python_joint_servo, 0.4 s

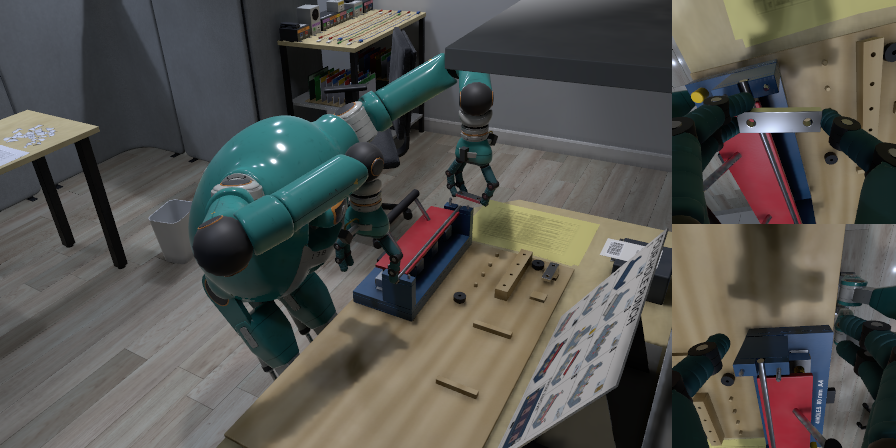R joints 125 82 -68 129 116 -95 -103, 375 -187 161, 0 0 -100, -100 -1 0, 90, tips 0 -54 145, 12 52 147, -12 53 147. L joints 140 77 -91 115 -65 88 50, 442 178 165, 1 0 -100, 96 -28 1, 57, tips 0 37 145, 12 -32 146, -12 -42 147. Torso joints 372. Base. Camera 886 -1003 852, -50 70 -52, 84 54 -7
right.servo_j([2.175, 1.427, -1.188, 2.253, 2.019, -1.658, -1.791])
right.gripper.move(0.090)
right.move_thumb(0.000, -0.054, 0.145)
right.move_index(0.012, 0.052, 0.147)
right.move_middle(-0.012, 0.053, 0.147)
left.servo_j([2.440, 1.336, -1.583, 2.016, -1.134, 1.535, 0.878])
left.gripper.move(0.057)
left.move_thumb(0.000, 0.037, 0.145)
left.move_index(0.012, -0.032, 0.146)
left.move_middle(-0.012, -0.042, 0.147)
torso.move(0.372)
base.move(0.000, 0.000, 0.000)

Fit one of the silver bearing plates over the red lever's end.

right.servo_j([2.176, 1.427, -1.188, 2.254, 2.019, -1.659, -1.790])
right.gripper.move(0.091)
right.move_index(0.012, 0.054, 0.146)
right.move_middle(-0.012, 0.054, 0.147)
left.servo_j([2.443, 1.432, -1.598, 2.159, -1.132, 1.510, 1.139])
left.gripper.move(0.042)
left.move_thumb(0.000, 0.028, 0.144)
left.move_middle(-0.012, -0.024, 0.144)
